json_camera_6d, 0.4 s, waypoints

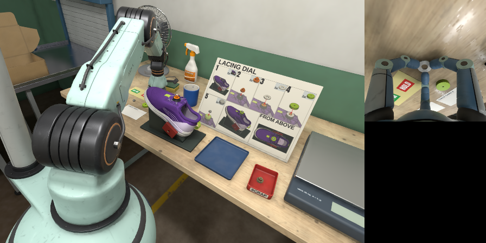R -126 -108 1098, -5 81 59, -45 51 -73, 23, tips 0 -21 132, 16 9 132, -17 9 132. Base. Camera 572, 6 -80 -59
{"arm": {"position": [-0.126, -0.108, 1.098], "rotation": [0.893, 0.301, -0.336, -0.448, 0.509, -0.735], "gripper": 0.023, "thumb": [0.000, -0.021, 0.132], "index": [0.016, 0.009, 0.132], "middle": [-0.017, 0.009, 0.132]}, "base": [0.000, 0.000, 0.000]}

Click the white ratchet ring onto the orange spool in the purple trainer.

{"arm": {"position": [-0.110, -0.210, 0.996], "rotation": [0.882, 0.314, -0.351, -0.467, 0.501, -0.729], "gripper": 0.008, "thumb": [0.000, -0.019, 0.131], "index": [0.012, 0.007, 0.130], "middle": [-0.013, 0.007, 0.130]}, "base": [0.000, 0.000, 0.000]}
